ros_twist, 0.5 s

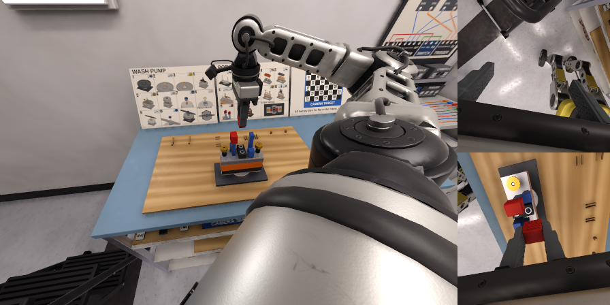R 318 -403 247, 1 -1 -100, 74 -67 1, 26. L 288 365 387, 0 0 -100, 0 -100 0, 110. Base. Head -51 45. Camera 92 -63 504, 45 -55 -70, -77 -63 0

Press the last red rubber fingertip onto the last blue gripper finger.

right_twist: {linear: {x: -0.075, y: -0.020, z: -0.004}, angular: {x: 0.00, y: 0.00, z: -0.02}}
right_gripper: {position: 0.016}
left_twist: {linear: {x: 0.000, y: 0.000, z: 0.000}, angular: {x: 0.00, y: 0.00, z: 0.00}}
left_gripper: {position: 0.110}
cmd_vel: {linear: {x: 0.000, y: 0.000}, angular: {z: 0.000}}
head: {pan: 0.00, tilt: 0.00}
